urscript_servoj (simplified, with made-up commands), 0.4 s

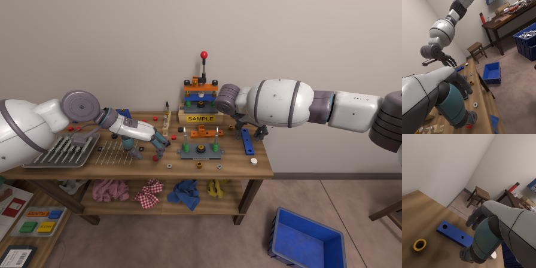R joints 106 34 -98 91 -120 109 -32, 750 -219 50, 0 -2 -100, 0 -100 2, 60, tips 21 18 153, 34 98 155, 9 98 155. L joints 81 65 -62 118 97 -58 -36, 584 184 137, 1 -6 -100, -18 98 -6, 47, tips 21 -24 153, 34 -92 154, 9 -92 154. Torso joints 444. Base. Head 0 46. Camera 214 0 620, 69 0 -72, 0 -100 0
right: servoj([1.8451, 0.5911, -1.7114, 1.5966, -2.0867, 1.9025, -0.5527])
right: rq_move(127)
right: set_thumb([0.021, 0.018, 0.153])
right: set_index([0.034, 0.098, 0.155])
right: set_middle([0.009, 0.098, 0.155])
left: servoj([1.4087, 1.1261, -1.0793, 2.0678, 1.6946, -1.0144, -0.6286])
left: rq_move(155)
left: set_thumb([0.021, -0.024, 0.153])
left: set_index([0.034, -0.092, 0.154])
left: set_middle([0.009, -0.092, 0.154])
set_torso([0.444])
set_base([0.000, 0.000, 0.0000])
set_head([-0.0035, 0.8026])

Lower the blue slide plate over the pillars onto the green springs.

right: servoj([1.8559, 0.5826, -1.7417, 1.5760, -2.0766, 1.8755, -0.5527])
right: rq_move(141)
right: set_thumb([0.021, 0.024, 0.153])
right: set_index([0.034, 0.095, 0.155])
right: set_middle([0.009, 0.094, 0.155])
left: servoj([1.4094, 1.1263, -1.0785, 2.0676, 1.6959, -1.0146, -0.6291])
left: rq_move(154)
left: set_thumb([0.021, -0.025, 0.153])
set_base([0.000, 0.000, -0.0001])
